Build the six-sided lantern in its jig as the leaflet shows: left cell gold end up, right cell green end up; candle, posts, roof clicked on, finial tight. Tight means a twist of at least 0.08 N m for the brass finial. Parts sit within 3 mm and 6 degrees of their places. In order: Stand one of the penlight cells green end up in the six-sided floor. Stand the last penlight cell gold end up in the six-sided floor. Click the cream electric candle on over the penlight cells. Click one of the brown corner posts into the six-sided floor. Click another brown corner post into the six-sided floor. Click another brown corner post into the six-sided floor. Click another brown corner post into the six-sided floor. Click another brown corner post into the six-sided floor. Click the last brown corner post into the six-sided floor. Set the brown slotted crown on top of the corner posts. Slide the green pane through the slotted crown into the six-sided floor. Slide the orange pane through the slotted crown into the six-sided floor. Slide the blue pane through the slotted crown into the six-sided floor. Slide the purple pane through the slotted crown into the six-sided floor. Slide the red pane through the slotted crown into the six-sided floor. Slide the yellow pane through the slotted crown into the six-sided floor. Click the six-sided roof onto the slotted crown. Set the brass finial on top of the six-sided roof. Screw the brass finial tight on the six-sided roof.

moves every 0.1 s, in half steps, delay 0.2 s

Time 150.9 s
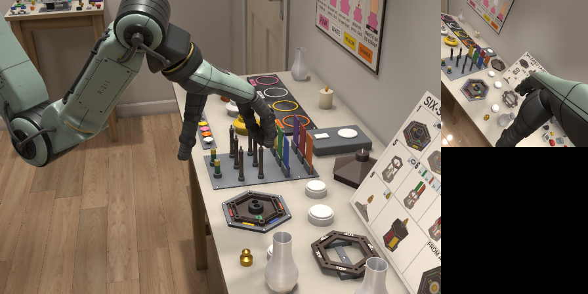C528 R501599450500600500590500544115t519487648i527625649m505626650r484626645e421600464

hold
R502500511
R506502532
R513504553
R517504572
R517510576
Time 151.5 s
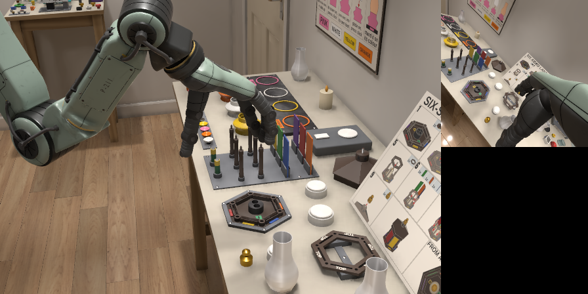C528 R502600455500600500590500544115t519487648i527625649m505626650r484626645e421601466

R513522569
R510532548
R506538524
R502530507
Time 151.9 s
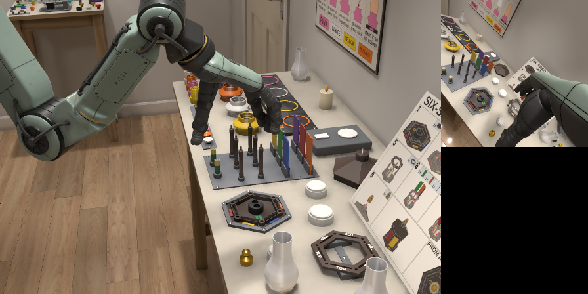C528 R506603470500600500590500544115t519487648i527625649m505626650r484626645e421603474

hold
R500502500
hold
hold
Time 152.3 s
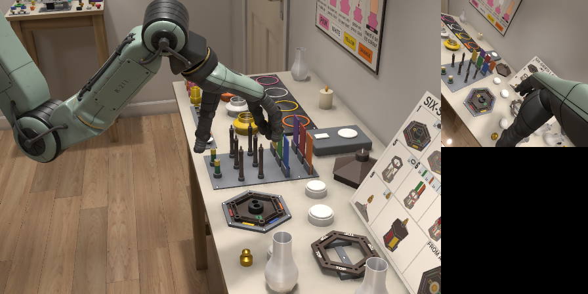C528 R506608472500600500590500544115t519487648i527625649m505626650r484626645e418605476

R498504499
R498516499e500516500
R500532500e500534500
R500544500e499542502
R502550501e495542502
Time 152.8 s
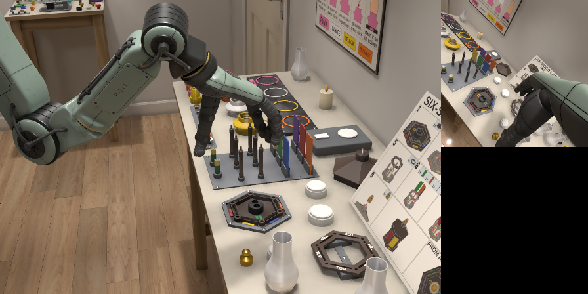C528 R506611472500600500590500544115t519487648i527625649m505626650r484626645e417606476

R500546500e497540501
R500540500e500540500
R500536500e502540501
R500536500e502540501
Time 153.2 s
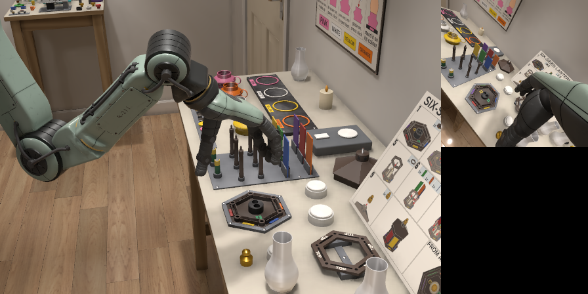C528 R506622472500600500590500544115t519487648i527625649m505626650r484626645e417615477

R500540500e500540500
R500540500e500540500
R500530500e505538498
R500514500e507526498
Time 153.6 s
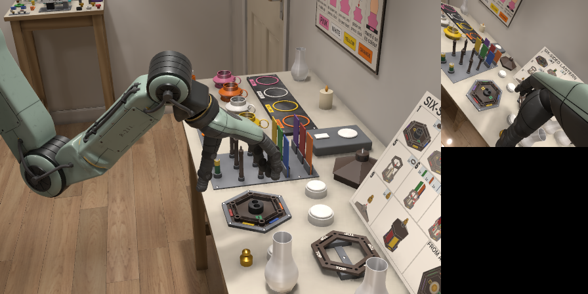C528 R506630472500600500590500544115t519487648i527625649m505626650r484626645e417624476

hold
hold
hold
hold
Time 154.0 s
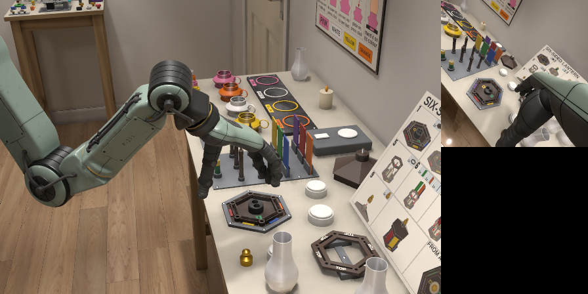C528 R506633472500600500590500544115t519487648i527625649m505626650r484626645e418630476

hold
Ri499500500m500497500
Ri497500500m500477497r500485501
Ri495500500m501444479r500454492
Ri494500499m502435451r502428461
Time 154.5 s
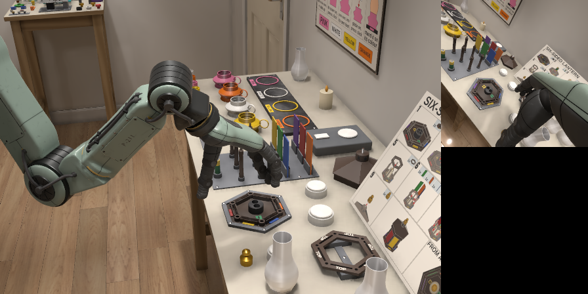C528 R506633472500600500590500544115t519487648i527625649m505623650r484626645e418630476

Rm502455447r503441441
Rm502483463r503471449
hold
Rm500499495r500499492
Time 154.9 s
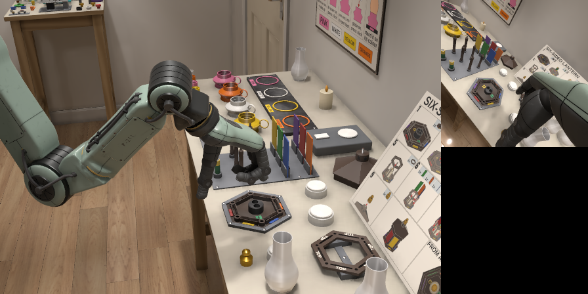C528 R506633472500600500590500544081t519487647i521621650m507554598r486549598e418630476

Rt500501500i499501500r500501494
R499484502504502501500t500504501m500500499r500501496
R499464504508506501500t500504501
R499454508510510502500t500505501i500498500
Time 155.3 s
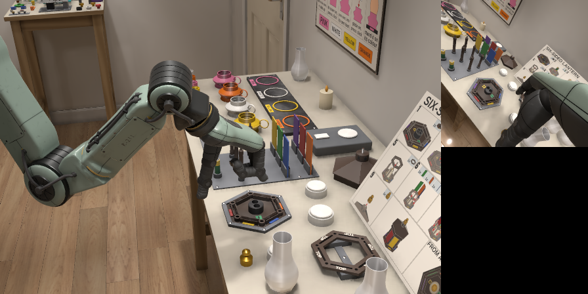C528 R506633472500600500590500544079t520488648i520621650m508552590r487548581e418630476

R497454514512510502500t500510502i500493502m500500499r500500499
R496462524513510500500t500503500i500498500m500500501
R495470532514510503500t500503500i500497500m500500501
R494478540514510503500t500501499i500500499
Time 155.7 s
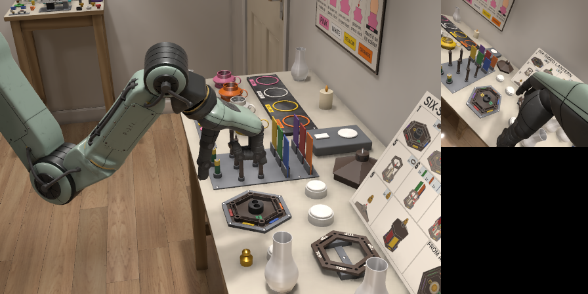C528 R506623475499600509593497537070t520496649i520617651m508552589r487548580e422628475

R492486546512510502500t500503499i500502498r500500501
R490494552512510502500t500504500i500501498m500500499
R490498558515510501500i500500499
R489500560515510501500t500514501i500494501m500500497r500500498
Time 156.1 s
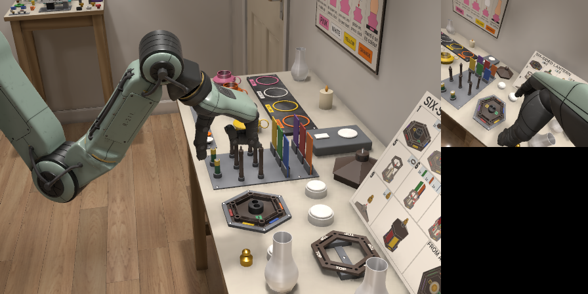C528 R504619485499598518596496529064t520499649i520611652m508552590r487548580e422628477

R491500561512510502500t500502500i500506499m500500501r500500499
R489502560512510502500t500503499i500502498m500500501
R489500560513510500500t500501499i500499498r500500501
R489500560515510501500i500493499
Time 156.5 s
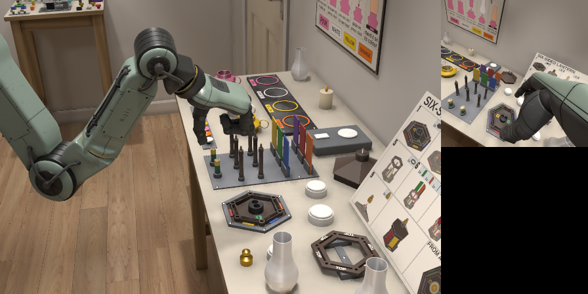C528 R502619498499596528598495521057t520506649i520612652m508552589r487548579e418630482

R489500560514510503500t500505500i500491500
R489502560512510502500t500506500i500490500
R488502562513510500500t500508500i500494500m500500499r500500499
R489502560515510501500t499500500i499500500m500500499r500501500
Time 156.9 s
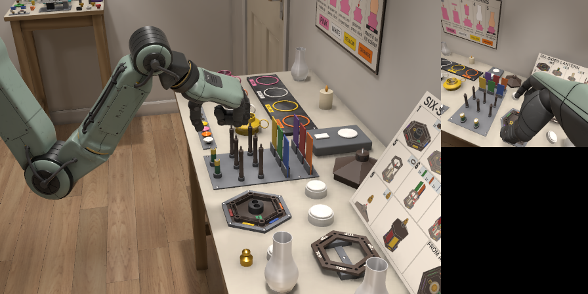C528 R499619512500593537599494513050t520510648i520605650m508552590r487548580e413633487

R490504558515510501500t500501500i500499500m500500501r500500501
R490510552512510502500t500503500i500495500m500500501r500500501
R492516546512510502500t500505500i500495500
R492522540515512501500t500505500i500495500
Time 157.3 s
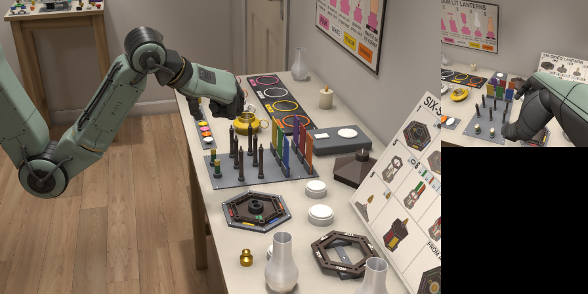C528 R497620526503589546600494504044t520513648i519601650m508552590r487548580e408635492

R492528535515512501500t500504500i500495500
R494534528513510500500t500504500i500495500
R496540522513510500500t500504500i500495500
R496548516512510502500i500495500
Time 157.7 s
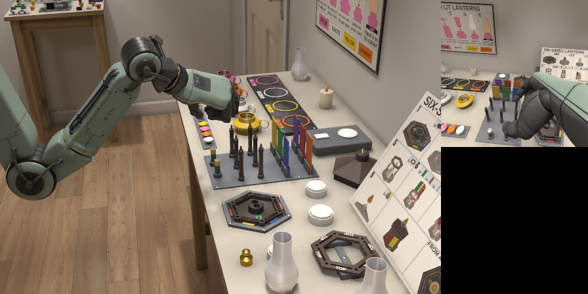C528 R496625534506584554600496495035t520519648i520594650m508552590r487548580e400638494

R497554509512510502500t500504500i500495500
R497558503513510500500t500506500i500495500
R498562499513512500500t500504500i500495500
R499564497515512501500t500505500i500494500
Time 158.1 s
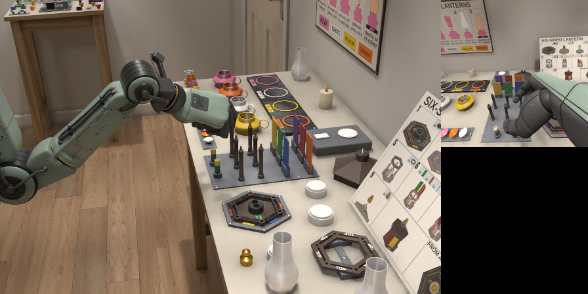C528 R495635538509579561599498488028t520523648i520588650m508552590r487548580e389640493

R498566499515510501500i500494500
R498564499510508502500t500503500i501494500
R499560497506508500500t500503500
R499554497t499504500i500497500
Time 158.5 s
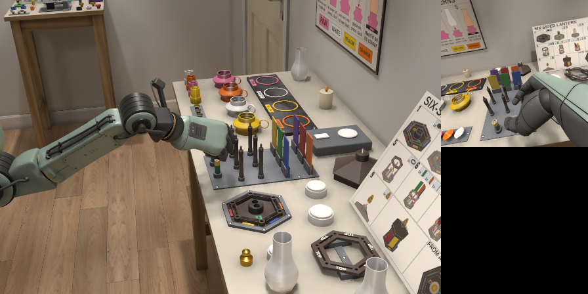C528 R495649538513572568598501480019t520529649i520582650m508552590r487548580e378641492

R500548500
R500532500t500501500i500497500
R500512500t501507499i501492498m500500498r500500498
R500502500t500501500i500500499m500500499r500500499
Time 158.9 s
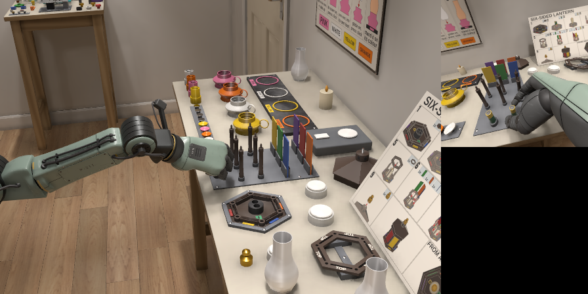C528 R495661538515571569597501478014t519532649i520578650m508552590r487548580e373641491

Rt500501500i500503500
Ri499505501m500500501r500500501
hold
hold
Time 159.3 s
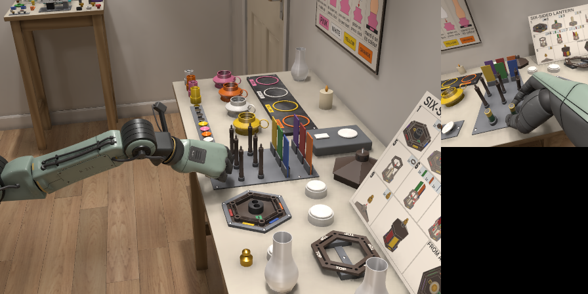C528 R495661538515571569597501477011t520535648i521577650m508552589r487548579e372641491

hold
R501500498
R503500497t500502500i500499500
Rt500505500i501495500
hold
Rt500504500i501495500
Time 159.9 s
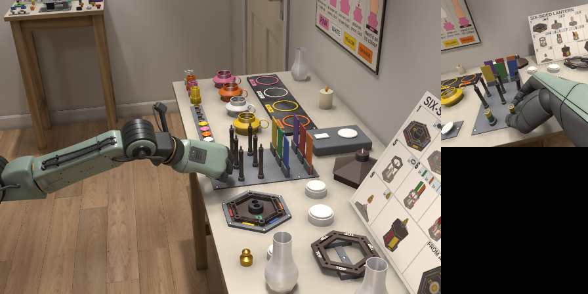C528 R495662537515571569597501477010t520535648i521577650m508552590r487548580e373641491

Rt500503500i500495500
Rt500503500
Rt499504500i500495500
Rt500502499i501497499
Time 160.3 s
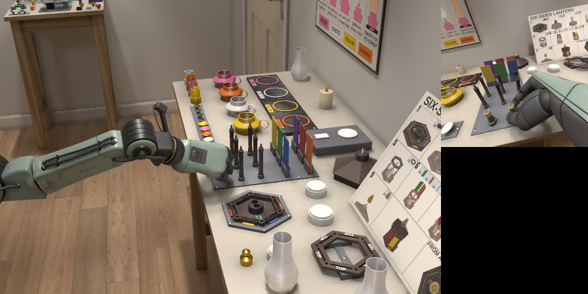C528 R495662537515571569597501477003t520540649i521571650m508552590r487548580e373641491

Rt500507498i501493497m500500497r500500497
R500500500t501512496i502488495m500499496r500500496
R500496500
R500476500m500500496r500500496
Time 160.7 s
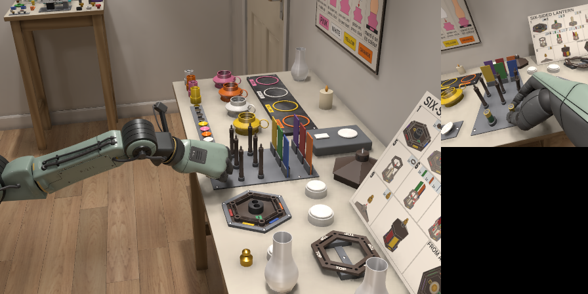C528 R495662537515571569597501477001t519541648i522569650m508553588r487548578e373641491

R500454500497500501500m500500496
R499438502485496501500m500500496r500500497
R501432503470494500500m500500496r500501497
R503434499464494500500
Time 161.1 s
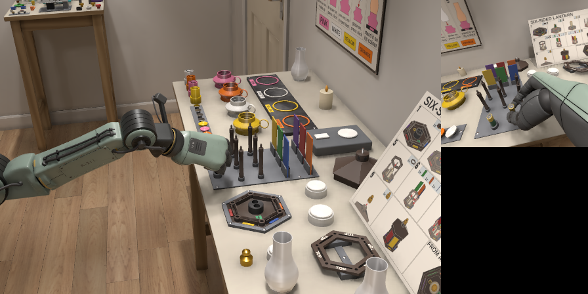C528 R495655537515573567597501478000t519541648i522569649m508552583r487549574e374641491

R505438493462494499500t502512497m500500496r500501497
R507446486461492501500
R507454479463492502500m500501497r500501497
R510464472464492500500
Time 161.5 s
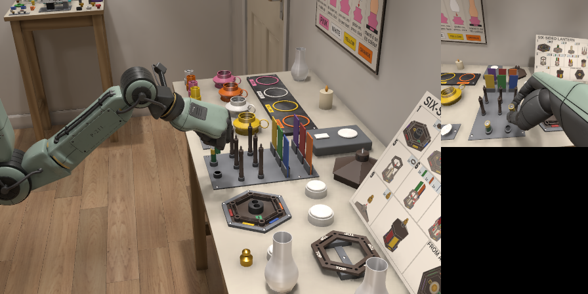C528 R496641535513588546598495482000t520541648i522569650m508552579r487550570e385640494

R513472464462492499500
R514480456461494501500i502489497m500501499r500501499
R516488450463494502500
R517496447464492500500
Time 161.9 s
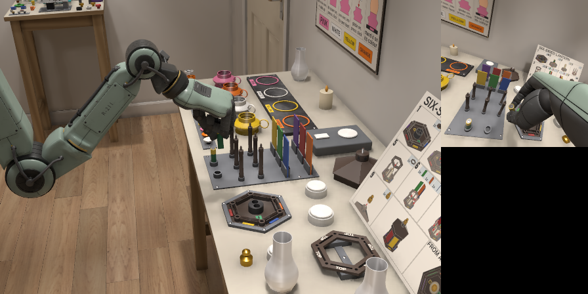C528 R498634527511597520599491490001t520542649i522569650m508553577r487551568e397638497

R516500444462494499500
R515508446462494499500
R515516452464494500500
R512524462464494500500
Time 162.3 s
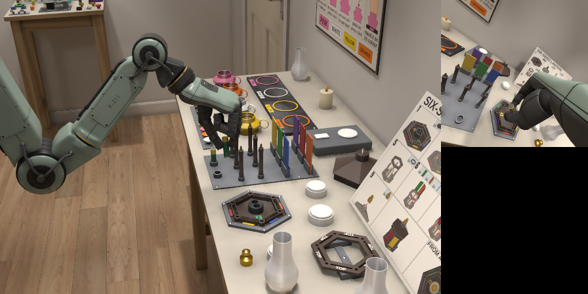C528 R502634514511599493599489498001t520542648i522569650m508554576r487551567e402637498

R509530469462494499500
R507540475462494499500
R506548483462492499500
R503556491463492497500
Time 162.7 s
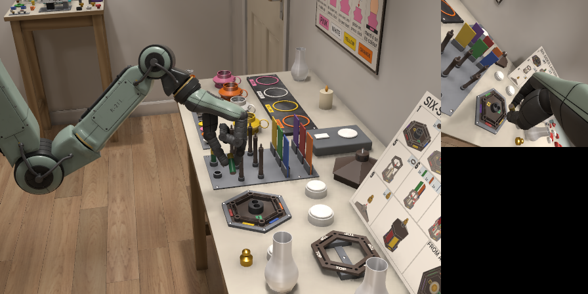C528 R505639504512593466599489505001t520542648i522569650m508554576r487551567e401637498

R501564498465494498500
R499568502464494500500
R499568504467494499500
R499554504477494498500
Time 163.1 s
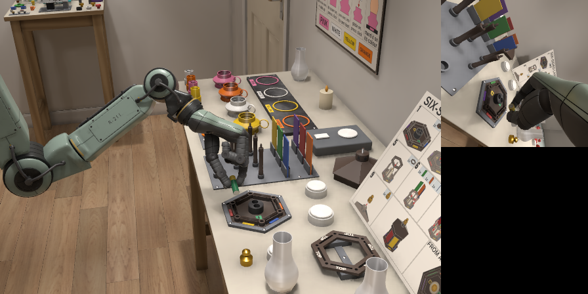C528 R505652501514580442599492513001t520542648i522569650m508554576r487551567e394639498

R499538502489496500500
R500528500
R500524500
R499516502
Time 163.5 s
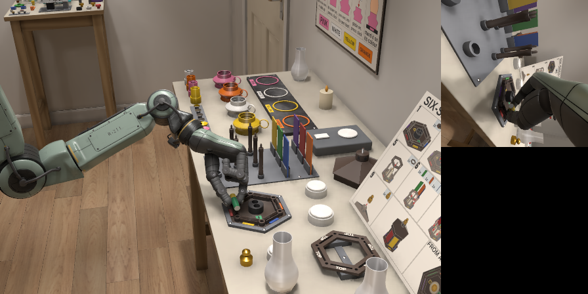C528 R505662501517571431598494517001t520542648i522569650m508554576r487551567e390639498

hold
hold
hold
Rt501506498i501494498
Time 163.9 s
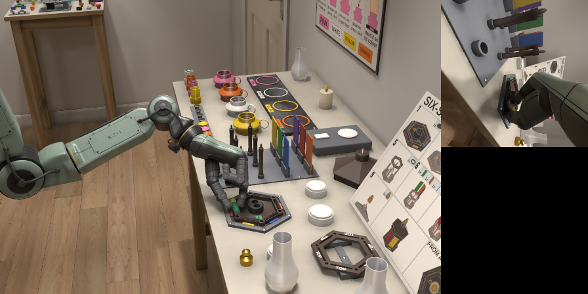C528 R505665502517571432598494517001t520542648i522569650m508554576r487551567e389639498

R501502498t499500500i500499500
Rt500499500i500501500
hold
Rt501499500i500501500
Ri500501500
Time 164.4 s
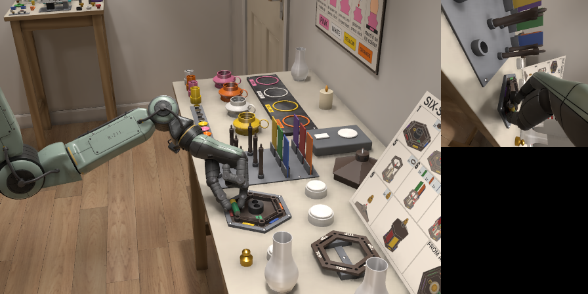C528 R505665501517571432598494517003t519540649i522571650m508554576r487551567e389639498

Rt500495500i499505500m500500501r500500501
Rt500494500i499506500m500501504r500498506
R499496496514500503500t500496500m500499508
R501494492528502504500m500496507r500499506
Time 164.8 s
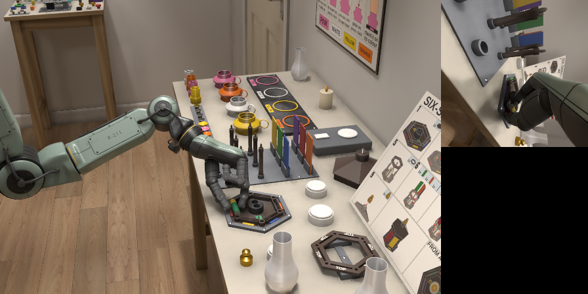C528 R505665501517571432598494517007t520537649i522574650m508554576r487551568e389639498

R502492490534502506500m500499507r500499507
R502494490534500506500m500500506
R502494488534500506500r500499504
R502494488534500506500
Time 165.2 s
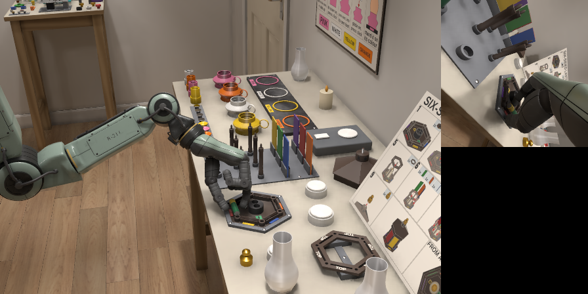C528 R505665501513584447599494516011t520535649i521578651m508552586r487549577e390639497

R503494491536500507500r500500501
R502498490535500508500
R502496488534500506500m500500501
R502498488534500506500
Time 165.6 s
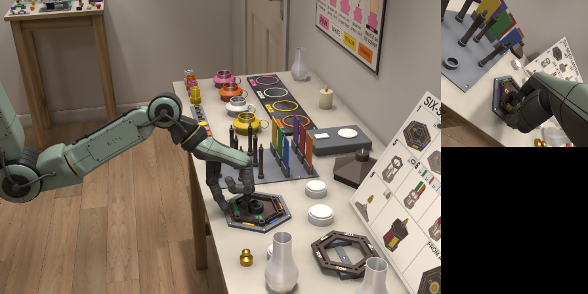C528 R506664499509595472599495514011t520535649i521578651m508552589r487548579e391639494

R502498488534500506500
R504500489534500506500
R502502488535500508500
R502502488535500508500
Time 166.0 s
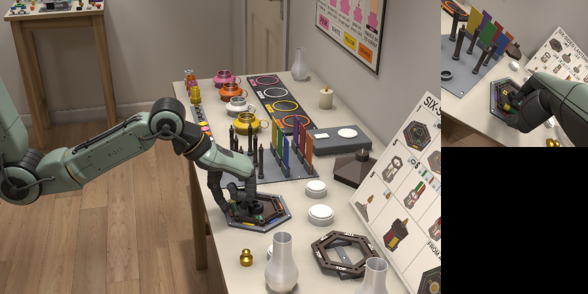C528 R506664498505600497599496513011t520535649i521578651m508552590r487548580e393639492

R502500488534502506500
R502502490534502506500
R502504490534500506500
R502504488534500506500
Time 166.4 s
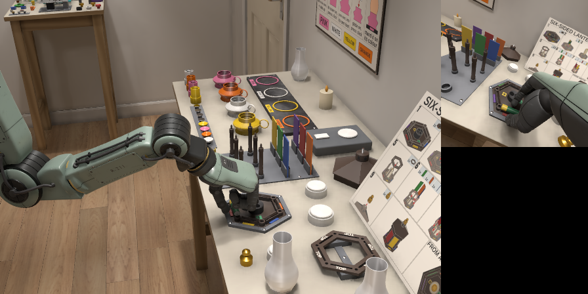C528 R506664497499597524599498512011t520535649i521578651m508552590r487548580e397638488

R502504488534500506500
R502506490536500507500
R502506490533500508500
R503506491530500506500
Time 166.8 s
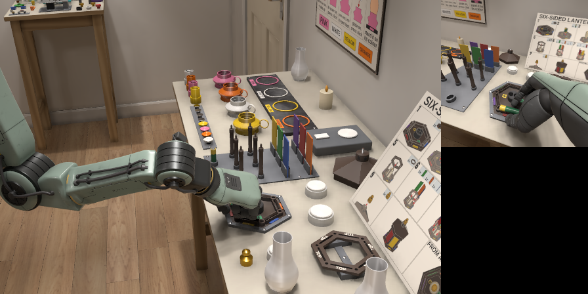C528 R506665495495587549599499512011t520535649i521578651m508552590r487548580e399637484

R502504494518502502500
R501502498506502500500
hold
hold
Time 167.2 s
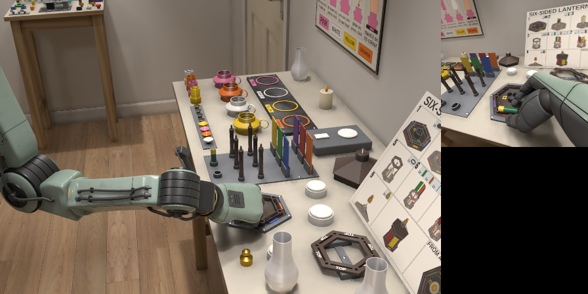C528 R507665494492577564599501512011t520535649i521578651m508552590r487548580e402636481

hold
R498500499502498501500
R498498499502496501500t500502500i500497500
R499498497t500505500i500494500
